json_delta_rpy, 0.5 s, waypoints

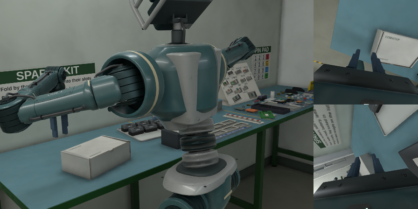R 371 -336 952, 71 47 -52, -37 -38 -85, 34. L 435 150 986, 0 0 -100, 0 -100 0, 34. Base. Camera -517 907 1346, 56 -80 -22, -82 -57 -2

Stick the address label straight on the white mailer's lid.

{"right": {"position": {"x": -96.1, "y": -97.0, "z": -6.9}, "rotation": {"roll": 4.6, "pitch": -11.3, "yaw": -3.5}}, "left": {"position": {"x": 0.3, "y": 0.1, "z": -0.3}}, "base": {"forward": -0.1, "left": -0.2, "turn_left": 0.0}}
